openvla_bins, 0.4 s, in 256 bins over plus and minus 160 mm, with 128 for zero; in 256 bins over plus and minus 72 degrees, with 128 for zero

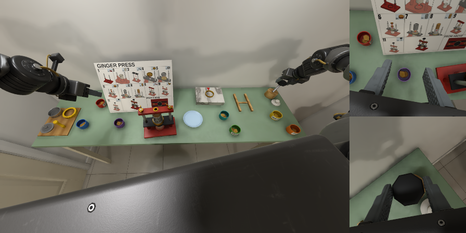R 692 -221 744, 21 7 98, 91 35 -22, 50. L -352 -100 496, 11 0 99, 98 19 -11, 53. Base. Camera 649, 0 -52 -85

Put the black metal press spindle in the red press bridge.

113 87 79 128 127 126 92 128 128 128 128 128 128 123 128 128 128
